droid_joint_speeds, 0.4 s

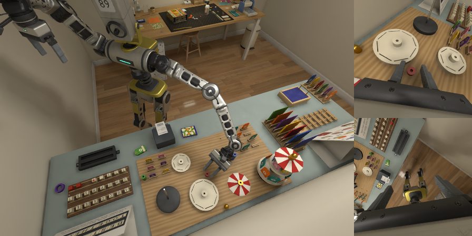R joints 153 2 -127 47 -25 115 -142, 397 -67 566, 0 0 -100, 0 -100 0, 110. L joints 47 82 -90 42 0 60 -107, 389 644 55, 69 -34 -65, -44 -90 0, 40. Torso joints 469. Base. Camera 682 620 921, -51 -27 -82, -44 90 -2

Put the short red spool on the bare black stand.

[0.00, 0.00, 0.00, 0.00, 0.00, 0.00, 0.00, 0.00, -0.15, -0.18, 0.01, -0.24, 0.15, 0.06, -0.12, 0.63, 0.000, 0.000, 0.000, 0.000]
